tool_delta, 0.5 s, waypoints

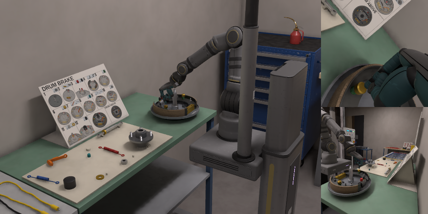R 3 729 1818, 0 100 0, -85 0 53, 0, tips 18 37 68, 15 39 104, 5 37 63. Base. Camera 1689, -1 38 92, 100 3 0

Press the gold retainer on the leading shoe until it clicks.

R498498516t500499499i500501501m500500500 B500500500
